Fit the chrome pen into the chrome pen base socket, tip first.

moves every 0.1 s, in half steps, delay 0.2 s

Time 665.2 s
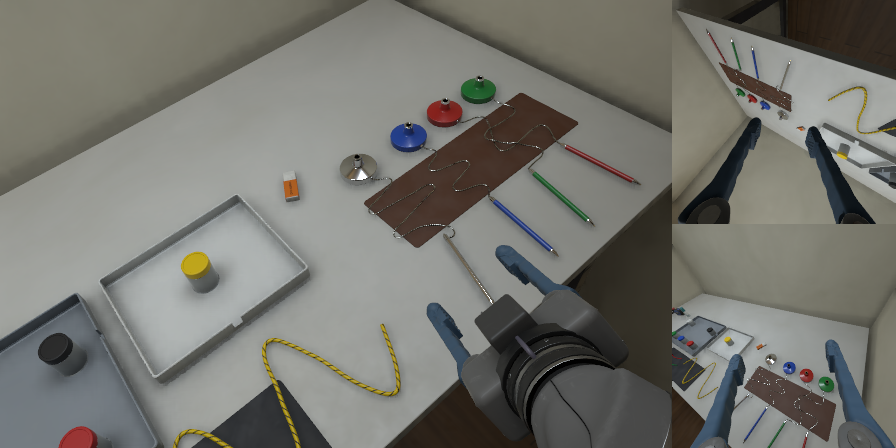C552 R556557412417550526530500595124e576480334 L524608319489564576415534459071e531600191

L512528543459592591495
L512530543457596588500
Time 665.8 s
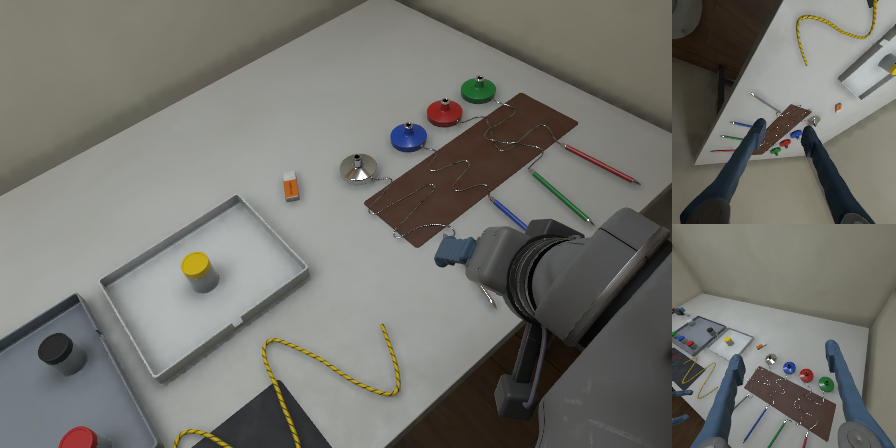C552 R556557412417550526530500595124e576480334 L527615330485579559419456539056e519587212

L512536543460610568500e495468583
L512538543460614565500e500472582
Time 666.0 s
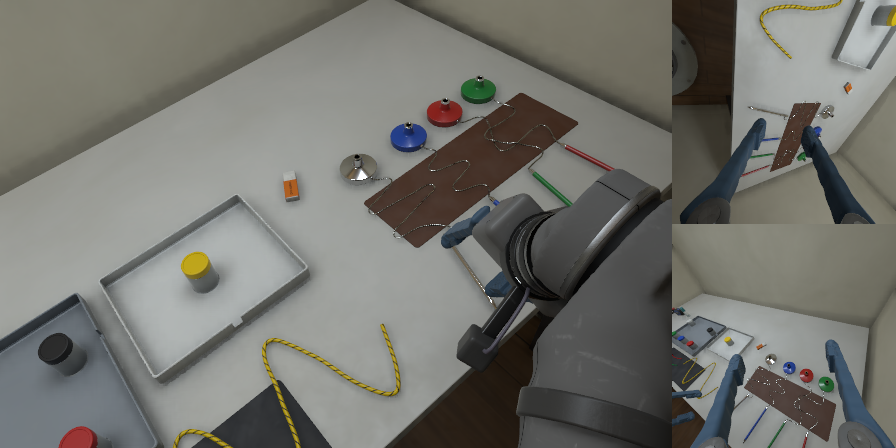C552 R556557412417550526530500595124e576480334 L528617333485582555438449560056e517583219

L512538543461614562500e503474580
L513540545462618560500e508478578
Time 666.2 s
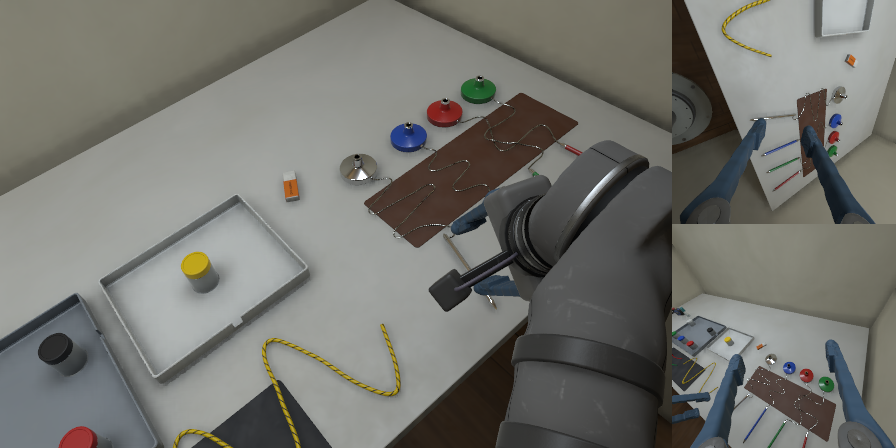C552 R556557412417550526530500595124e576480334 L529621338484586548481450584056e516580226

L513540545463618557500e512482576
L513540541466614551500e514488567
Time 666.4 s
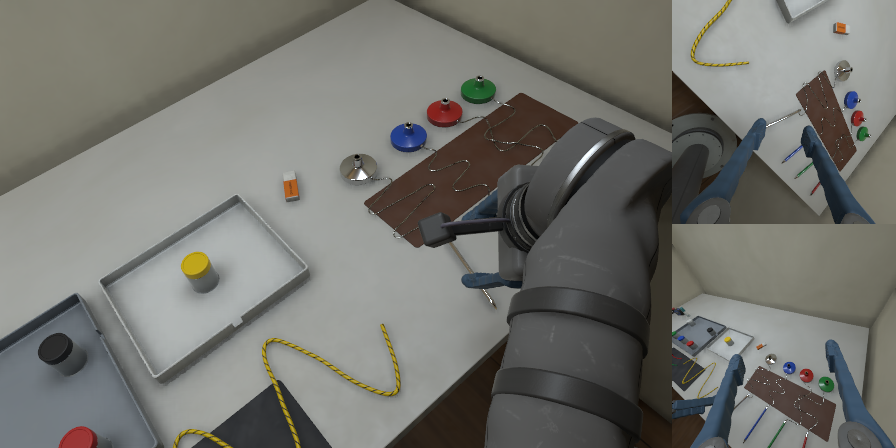C552 R556557412417550526530500595124e576480334 L530625342484589543520461590056e516578233

L511536537471602543500e515494556
L510528531478584535500
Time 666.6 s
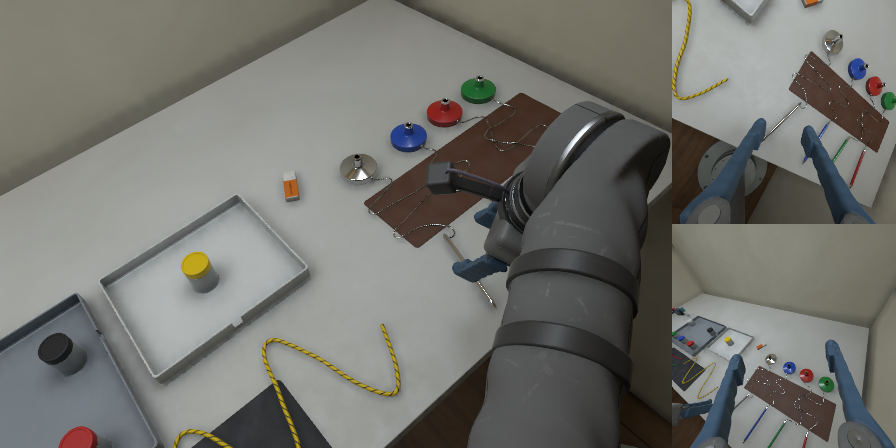C552 R556557412417550526530500595124e576480334 L531628346483591538555477580056e517576240

L506522524484566525500
L504514516491544516500
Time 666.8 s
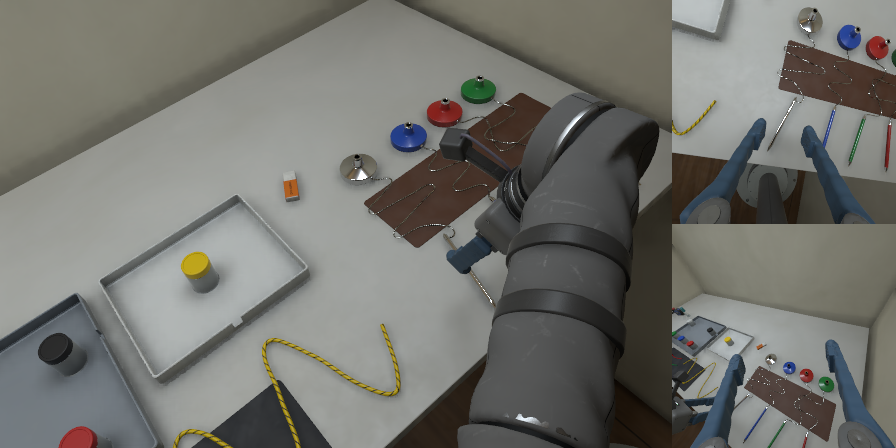C552 R557557412417550526530500595124e576480334 L532631349483592535578491561056e518575245

hold
hold
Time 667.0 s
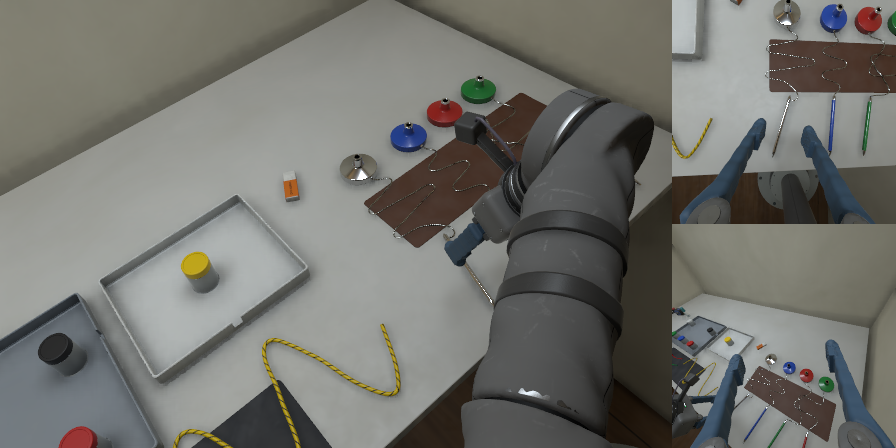C552 R557557412417550526530500595124e576480334 L533633351482592534587499549056e519575248

hold
L500500500500500500500
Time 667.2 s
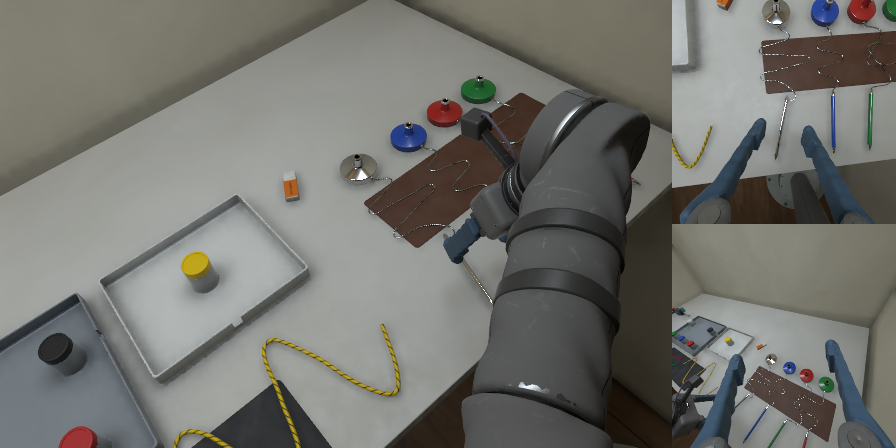C552 R556557412417550526530500595124e576480334 L533634351482592534591503540056e520575249

hold
L499502503497500499465
L495512507491500496500
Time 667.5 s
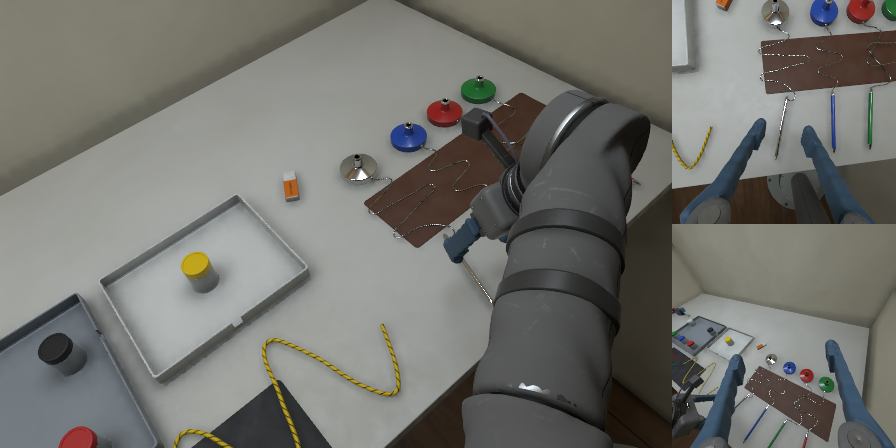C552 R556557412417550526530500596124e576480334 L533634351482592534592503540056e520575249

L492522514482502492500
L488534520474502487500
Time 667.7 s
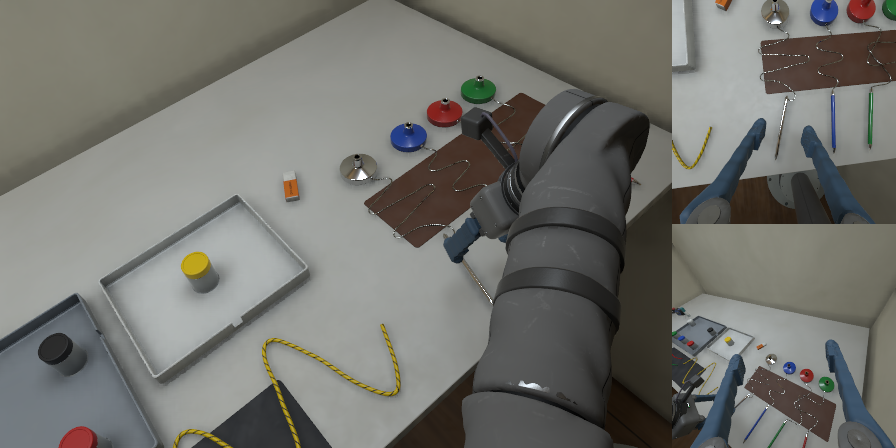C552 R556557412417550526530500596124e576480334 L533634352483593534592503540056e520575250

L487538523469502485500
L487540523466502484500
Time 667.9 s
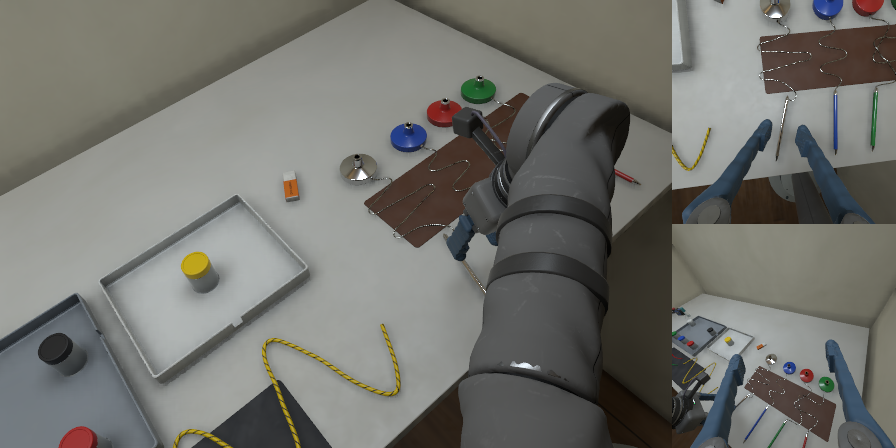C552 R556557412417550526530500595124e576480334 L532636353486595528592502539025e521575252

L489540522466502484500
L491542516465502483500
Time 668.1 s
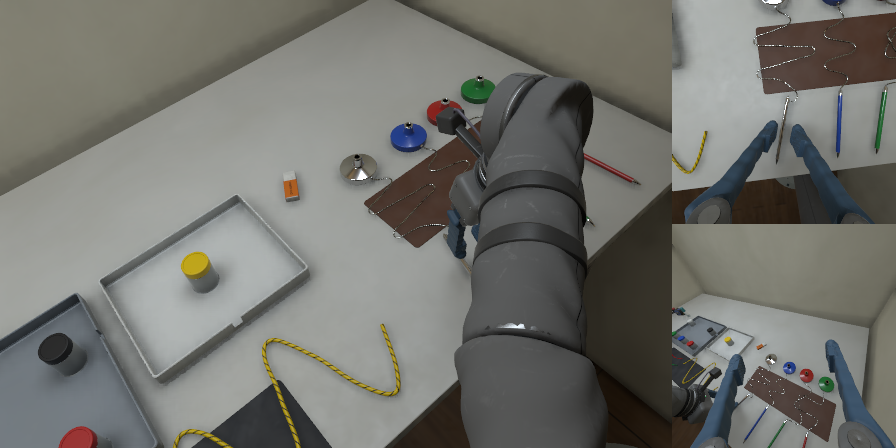C552 R556557412417550526530500595124e576480334 L531640355490598519592502539021e523574258

L495542512468502483500
L498538505476500490500
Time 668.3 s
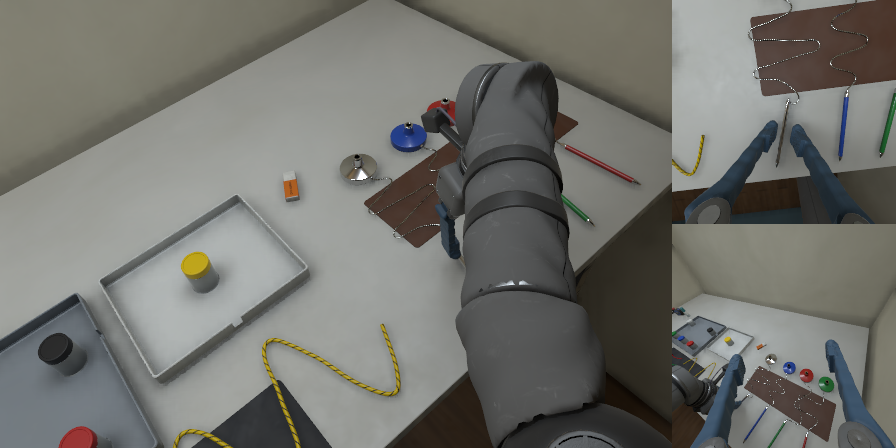C552 R556557412417550526530500595124e576480334 L530643357495600509593501538021e527573266

L501532502486500496500
L499528498496500500500
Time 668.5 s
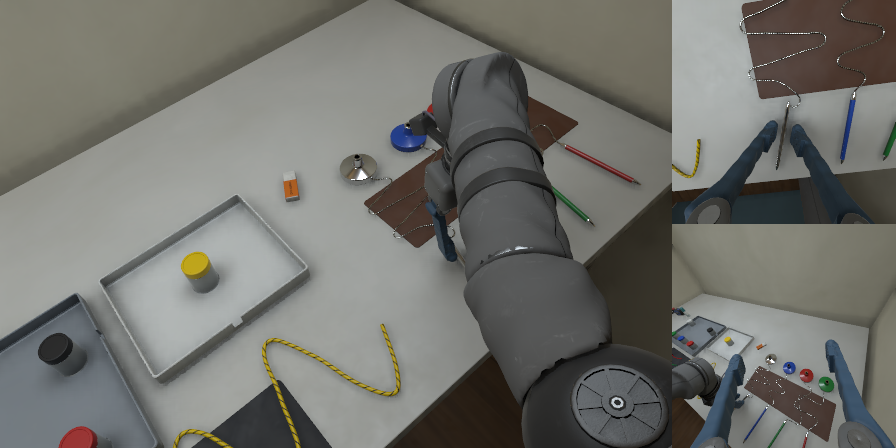C552 R556557412417550526530500595124e576480334 L529647358501600499593500537021e533573274

L497522499
L498516501
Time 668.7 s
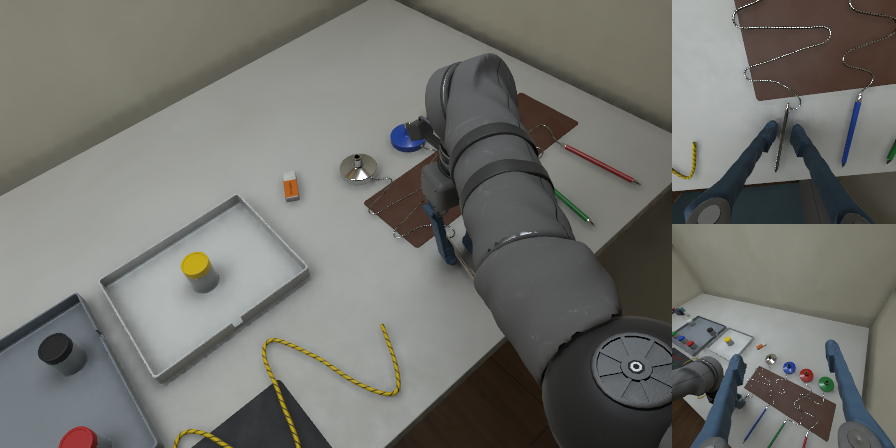C552 R557557412417550526530500595124e576480334 L530650358502600495593500537021e537574278

L498512501500500500479
L500512500
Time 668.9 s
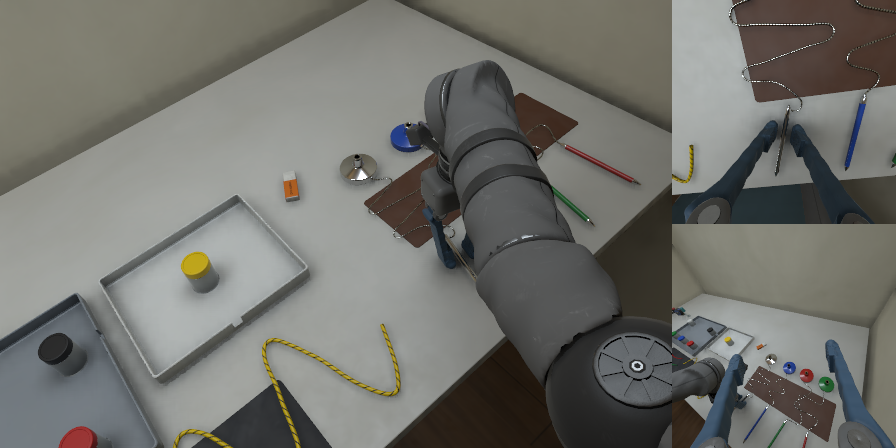C552 R556557412417550526530500595124e576480334 L529651358502600495593500537021e538575279

L500514500
hold
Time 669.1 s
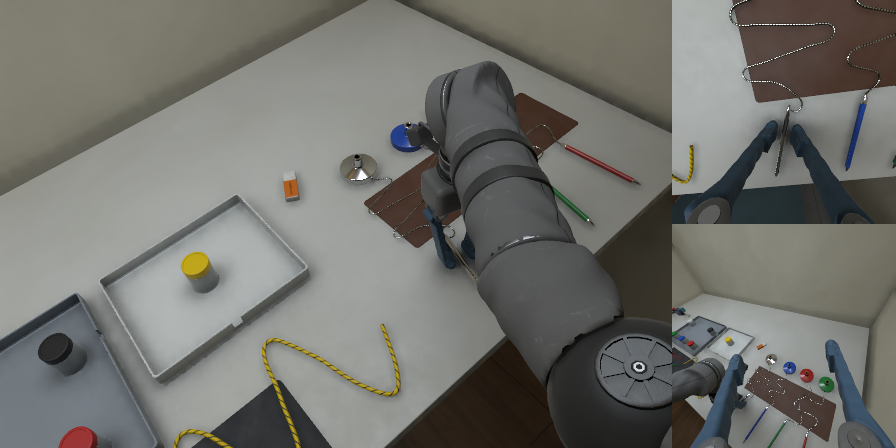C552 R557557412417550526530500596124e576480334 L529651358502600495593500537021e538575279

hold
L500512500500500500500
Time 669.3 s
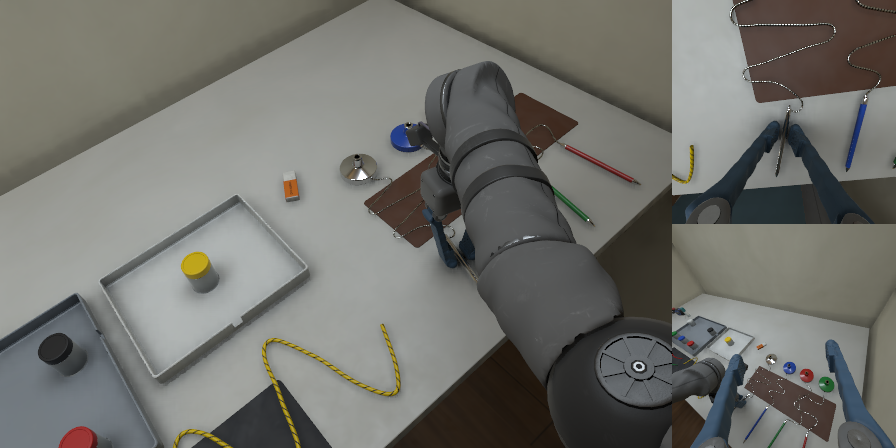C552 R557557412417550526530500596124e576480334 L529652358502600495593500537007e538575279

hold
hold
hold
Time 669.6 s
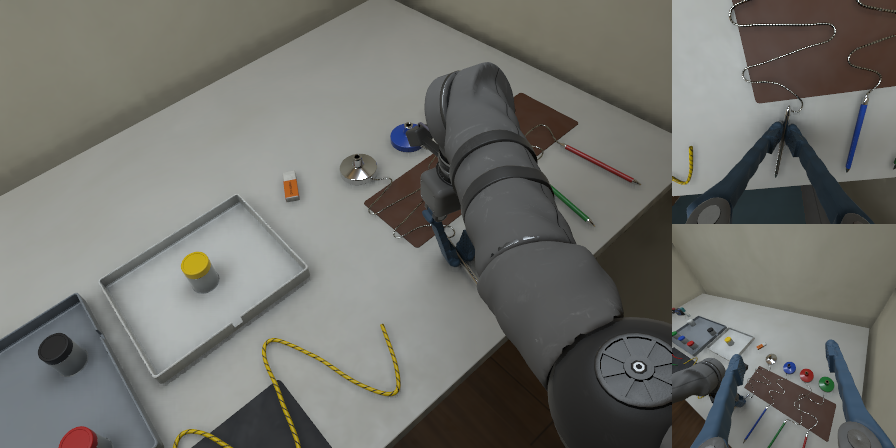C552 R557557412417550526530500595124e576480334 L529652358502600495593500537006e538575279

hold
L500494500
L499476503503500501500
L494452510508498502500
L487434518515498506500
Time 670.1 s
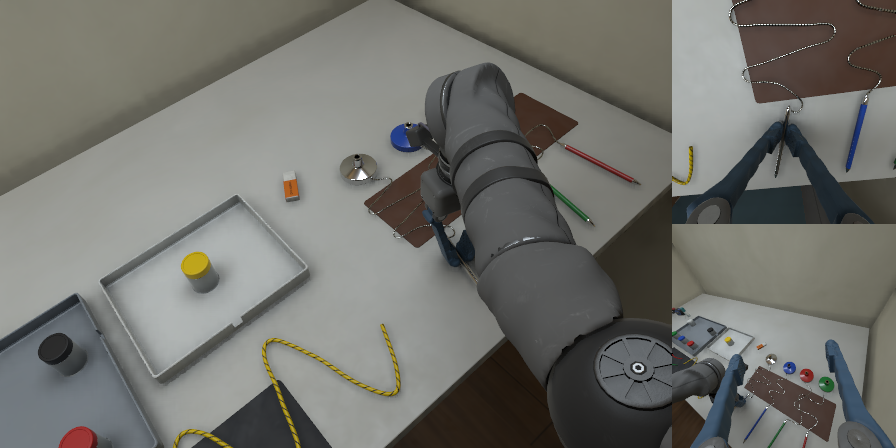C552 R557557412417550526530500595124e576480334 L529652358502600495593500537006e538575279

L478422530525498512500
L469418540534498516500
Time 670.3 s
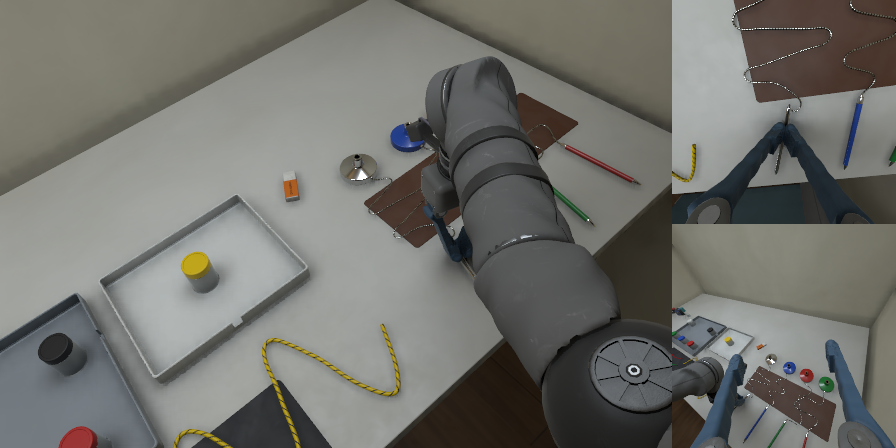C552 R557557412417550526530500595124e576480334 L529650358502600496593500537000e536574277

L471430539534498516500
L479458525
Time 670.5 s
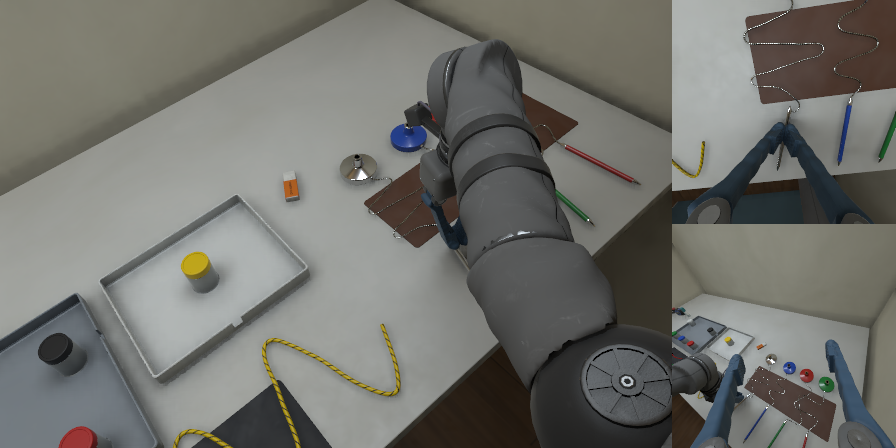C552 R556557412417550526530500596124e576480334 L527642360498600503592500538000e534572275

hold
L497496504
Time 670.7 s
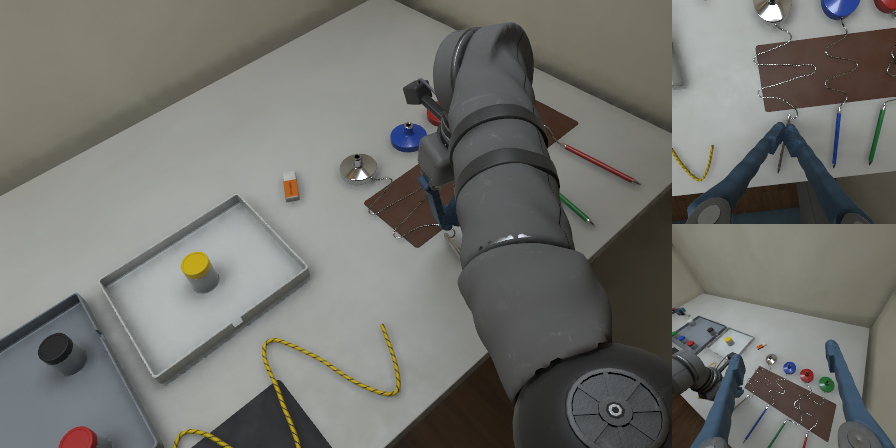C552 R556557412417550526530500596124e576480334 L525635364493599513592501539000e530570272

hold
L503504496500500500521
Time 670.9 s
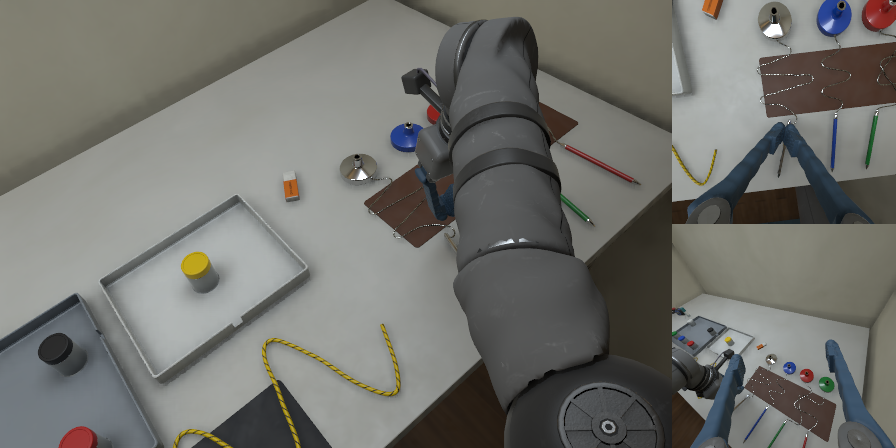C552 R556557412417550526530500596124e576480334 L524633365491598517592501539000e529569271

L509514491496500497500
L514528481494502497500
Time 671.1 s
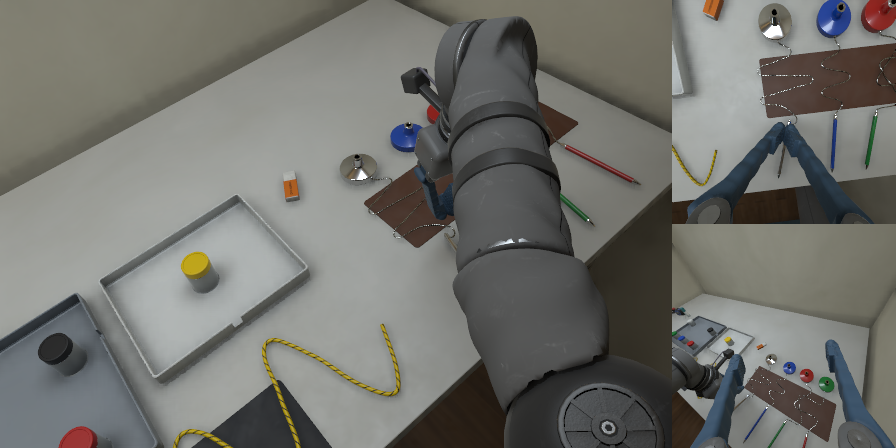C552 R556557412417550526530500596124e576480334 L523633365491598517592501539000e529569270

L521542475488502495500
L525550470487502493500
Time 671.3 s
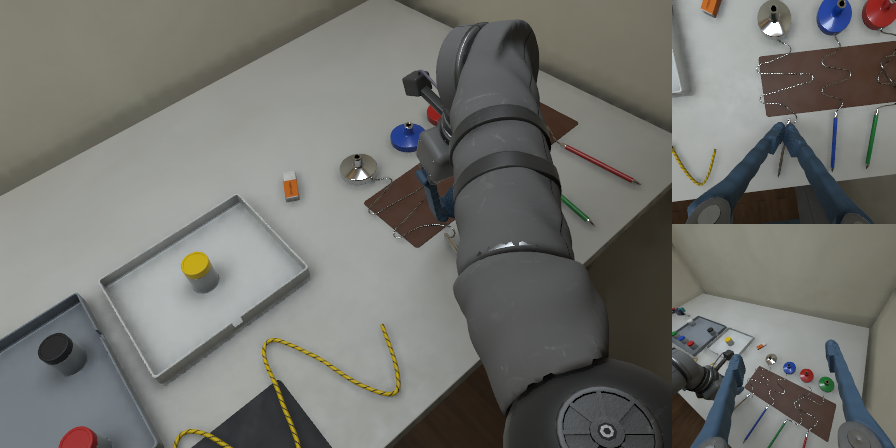C552 R557557412417550526530500596124e576480334 L524634364492598516592501539000e529570270

L523558471485502493500
L519558476485502493500
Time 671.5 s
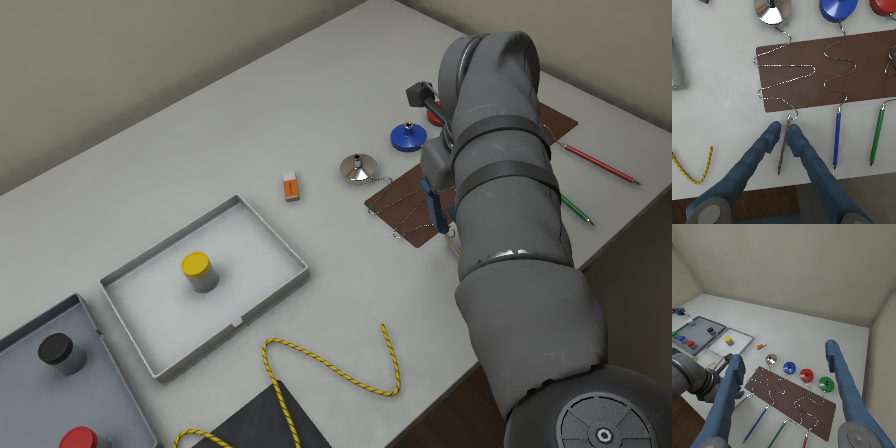C552 R556557412417550526530500596124e576480334 L526638362493599513592501538020e529571270

L512552484
L508542493494502497500
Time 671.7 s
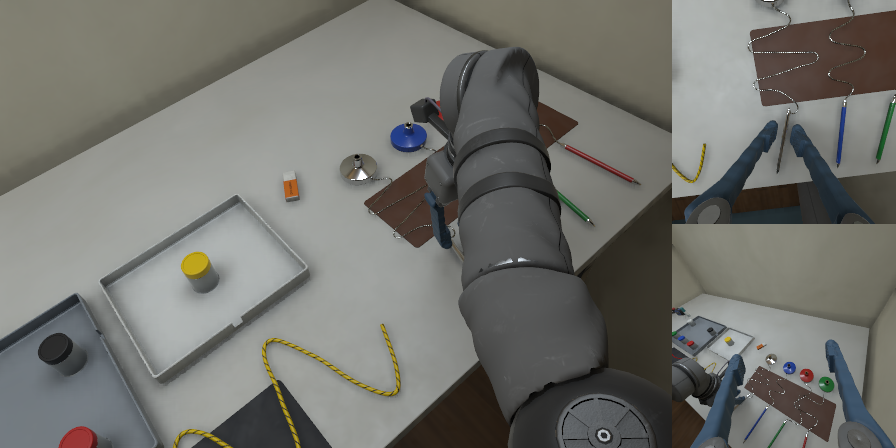C552 R557557412417550526530500596124e576480334 L528642360495599510593501538021e530573270

L504532498
L502522499
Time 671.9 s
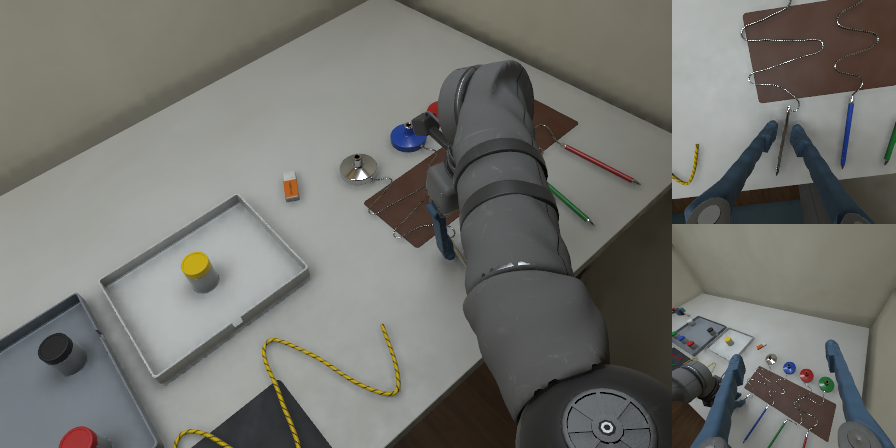C552 R557557412417550526530500595124e576480334 L529648359498600505593500537021e532575271

L500516500
L497510499500500500486
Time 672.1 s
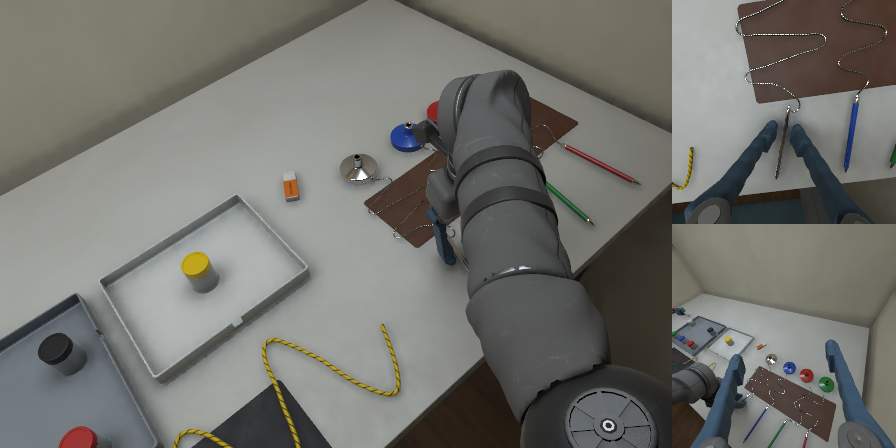C552 R556557412417550526530500595124e576480334 L529650359498600505593500537021e533577272

L498508501
hold
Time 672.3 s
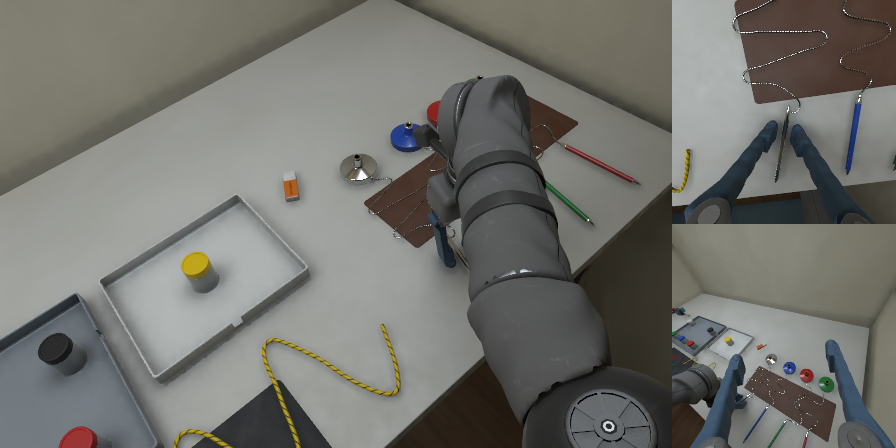C552 R557557412417550526530500596124e576480334 L529651358498600505593500537021e533578272

L498510501
hold
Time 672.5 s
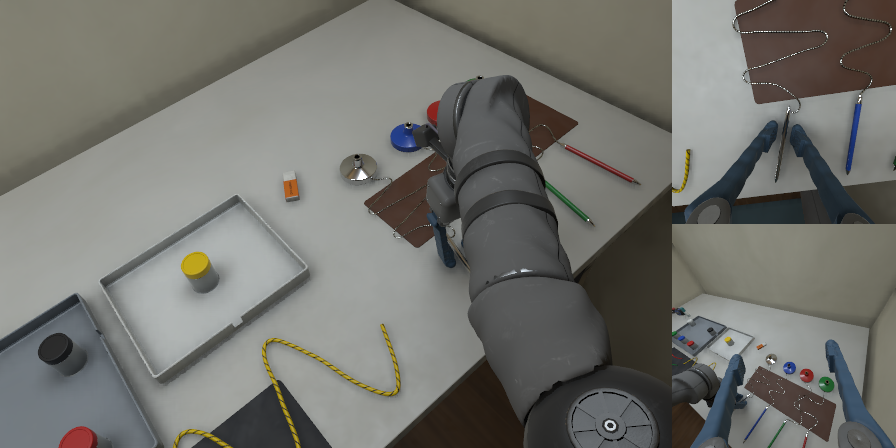C552 R557557412417550526530500596124e576480334 L529651358498600504593500537021e533578272

L500508500
hold
